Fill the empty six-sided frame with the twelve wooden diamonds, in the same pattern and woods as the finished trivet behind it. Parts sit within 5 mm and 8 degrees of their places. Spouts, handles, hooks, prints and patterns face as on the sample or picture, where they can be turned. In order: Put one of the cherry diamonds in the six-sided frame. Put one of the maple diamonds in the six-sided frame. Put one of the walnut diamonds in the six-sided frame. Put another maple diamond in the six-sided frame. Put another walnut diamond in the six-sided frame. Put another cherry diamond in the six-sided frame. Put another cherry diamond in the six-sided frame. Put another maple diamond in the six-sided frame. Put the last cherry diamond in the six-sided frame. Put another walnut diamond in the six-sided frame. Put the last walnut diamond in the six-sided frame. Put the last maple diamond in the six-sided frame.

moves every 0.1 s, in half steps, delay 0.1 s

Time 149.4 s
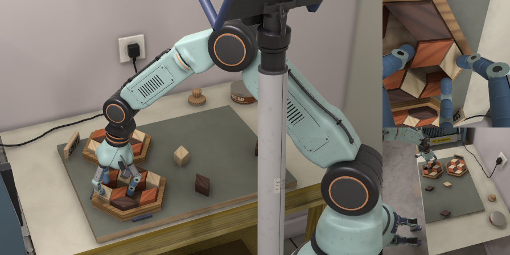C534 R434764570478598503403478513054t500444647i522512646m479512646e513649544

Rt500500501
Rt500501500
Rt500501500
hold
R500492500
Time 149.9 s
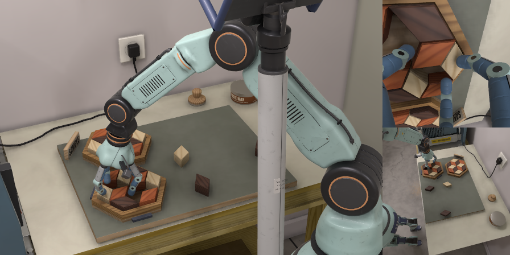C534 R435763570478598503403478513054t500444647i522512646m479512646e513649544

R502482501
R515472504500500497500
R532468508499498494500
R557478513498498493500
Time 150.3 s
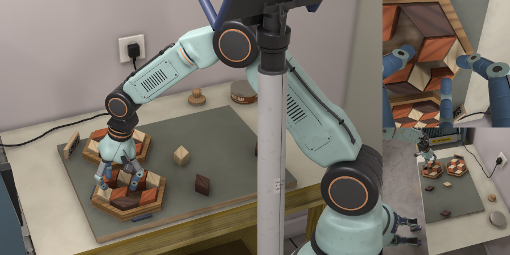C534 R438758571480598503403480512054t500444647i522512646m479512646e517646544

R577490519498498490500
R591498525499498489500
R595500523499498489500
R595500523499498489500
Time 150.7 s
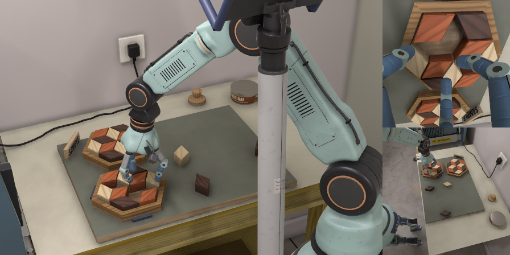C534 R454757575486599502402486511054t500444647i522512646m479512646e523641545

R595502523499498489500
R592508523499498489500
R594514524499498489500
R588520522499500489500
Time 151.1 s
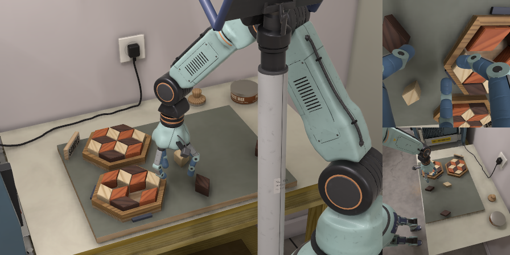C534 R478759581494600501401494510054t500444647i522512646m479512646e534636547

R577526519499500489500
R551520513499498492500
R525512507499498494500
R509504502
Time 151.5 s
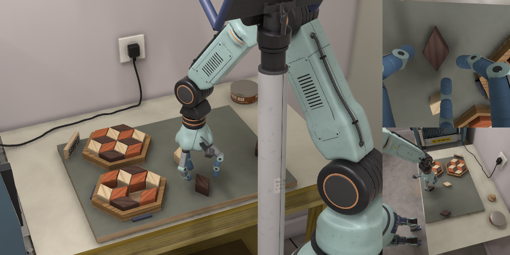C534 R490763584499600500400500509054t500444647i522512646m479512646e537635549

hold
R500500500
hold
R499502502t500506500i496498501m503498501
R499512502t500512500
R499522502500502500500t500512500i495498500m504498500
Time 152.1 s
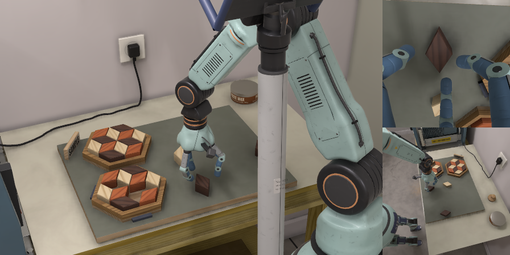C534 R490763584500600500400500509052t500446647i521512647m479512647e537636549

R500528500t500512500i496498500m504498500
R500528500t500512500
R500520500t500513500i498499500m502499500
R500512500t500503499i497498498m503497498
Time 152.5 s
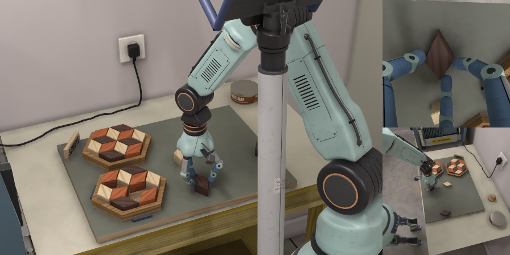C534 R490768584500600500400500510036t500460647i516510647m484510647e534638552

R499508502t500505498i493494496m507493496
Ri493493496
Rt500506498i495494497m505494497
Ri497495498m503495498
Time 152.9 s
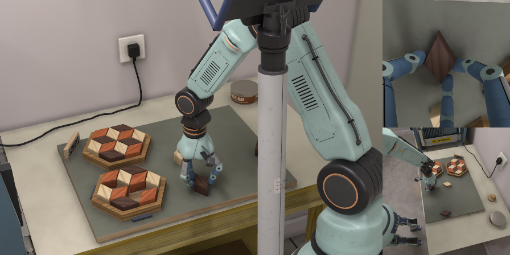C534 R490770584500600500400500510032t500460647i513509646m487510646e533639552

hold
R500500500
R500494500
R498484499500498500500i498494498m502494498
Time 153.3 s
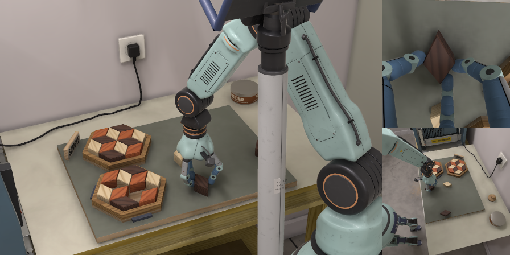C534 R490770584500600500400500510032t500460646i513509646m487510646e534639552

R491464495500490500500
R481446492500480500500
R469442490500472500500
R459448487500468500500i498495499m501495499
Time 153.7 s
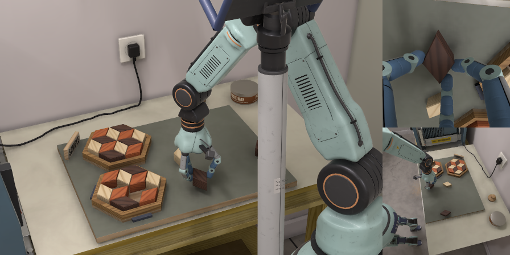C534 R488763583500600500400500502032t500459646i513508646m487509646e536636549

R454468486500466500500
R454488486499466502500
R453498485499466502500
R453500485499466502500
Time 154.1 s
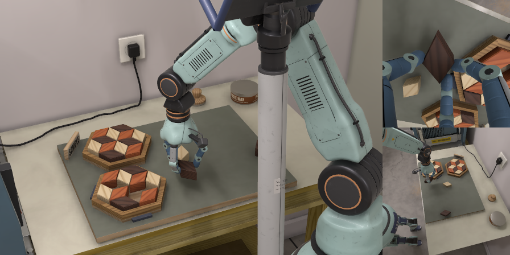C534 R477755580500600500404500474032t500459646i513508646m486509646e533636546

R454500486499466502500
R454500486499466502500
R454502486500466500500
R453500485500466500500
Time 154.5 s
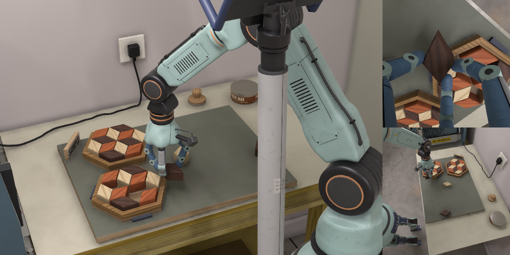C534 R468755577500600499412499452032t500459646i513508646m486509646e529638546

R454502483499466502500
R456504485499466502500
R459506487499466502500
R463508488499468502500
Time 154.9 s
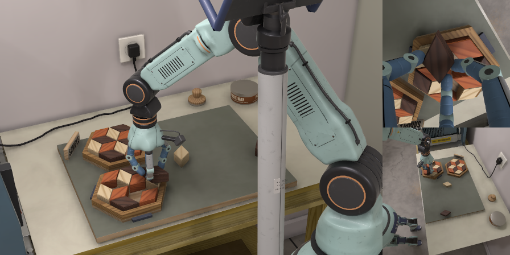C534 R458755574500600499428499431032t500459646i513508646m486509646e523642545

R474508491499478502500i499495498
R485506496500486500500
hold
hold
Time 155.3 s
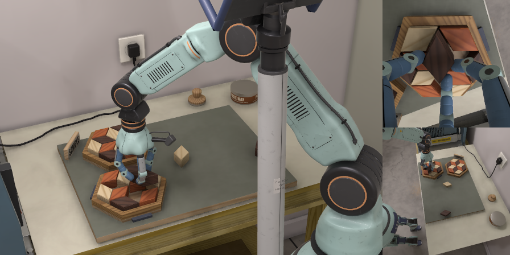C534 R452757572500600498442499419032t500459646i513508646m486509646e518645545

hold
R500502500504502501500
R501506498507504501500
R501512498
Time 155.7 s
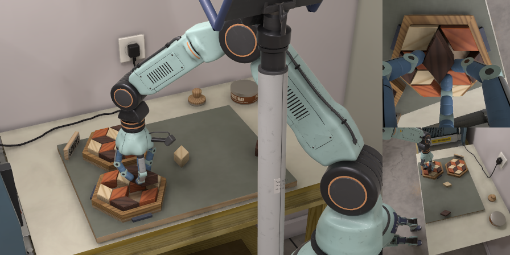C534 R452757572500600501441500419032t500459646i513508646m486509646e518645544

R500516500
R499518502501500498500
R500520500
R500518500
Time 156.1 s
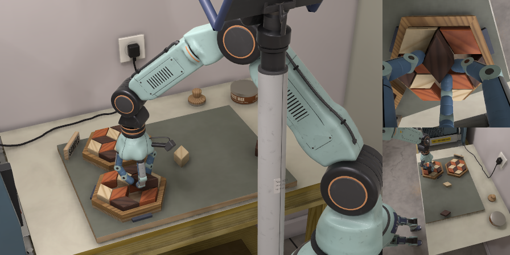C534 R452760572500600502440502420032t500459646i513508646m486509646e517646545

R500512500
R500506500
hold
hold
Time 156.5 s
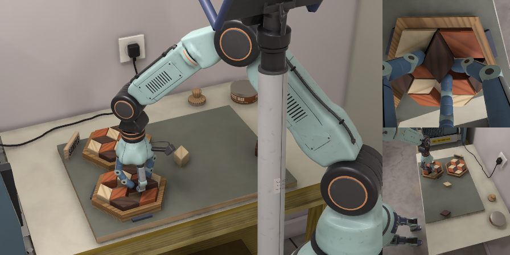C534 R452763572500600502440502420032t500459646i513508646m486509646e516647545

Rt500493501i502501500m498501500
Rt500494501
Rt500494501
Rt500494500i502501500m498501500
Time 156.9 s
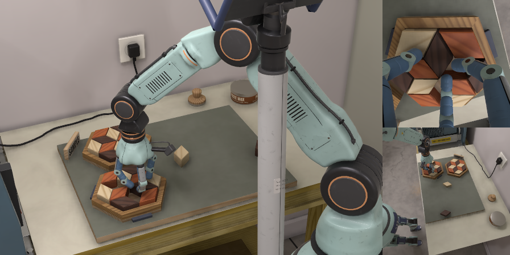C534 R452763572500600502440502420038t500454647i514509646m485509646e516647545

Rt500495500m498501500
Rt500495500i502501500m498501500
Rt500496499i503501500m497501500
Rt500496499
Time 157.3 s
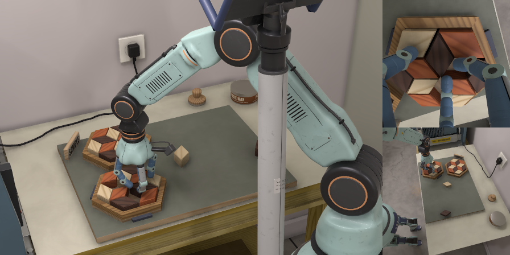C534 R452763572500600502440502420045t500448647i516510646m483510646e516647545

Ri503502501m497501501
Rt500498500i503502501m497502501
Ri503502501
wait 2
R503496503500502500500i503501501
R511488506500506500500i504501501
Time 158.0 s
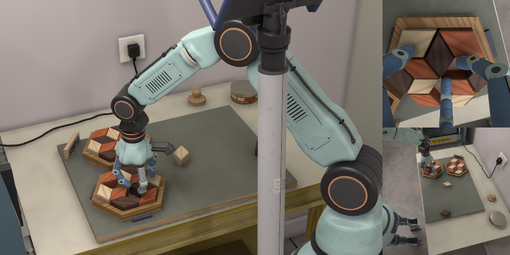C534 R452763572500600502440502420054t500444647i520512647m479512647e516647545

R530482520500516500500i501500500
R552480532500524500500
R570488544499528502500
R579496551499530502500i499500500
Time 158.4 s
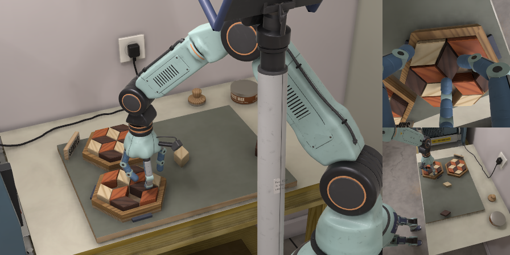C534 R459760576500600502432502427055t500444647i523513647m479513647e521644546

R585500554498532499500
R584500552498532499500
R584500552500532500500
R582498554501532498500
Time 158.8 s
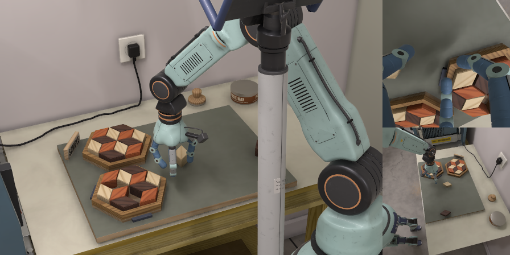C534 R477760587500600501416500445055t500444647i522513647m479513647e531639550

R584500552501532498500
R584500552500530500500
R582500554500532500500
R582500554500532500500
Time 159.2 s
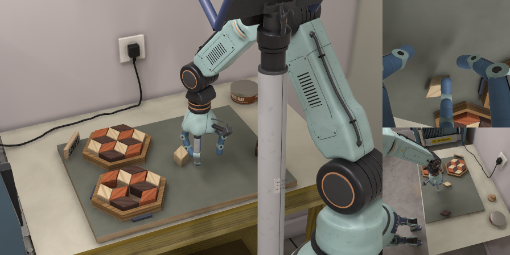C534 R495760599499600501406500467054t500444647i522513647m479513647e540637554

R585500554498532499500
R584500552500532497500
R584502552501532498500
R582506551500530500500
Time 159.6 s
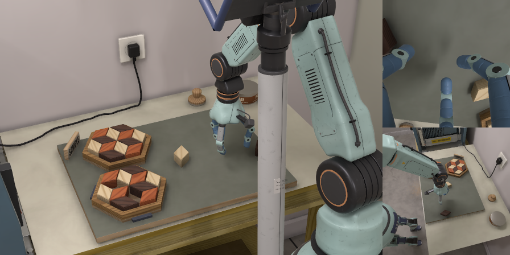C534 R516760612499600500400499494054t500444647i522513647m479513647e550636559

R578512550500530500500
R567516544501528498500
R546514529501522498500
R523508513500514500500
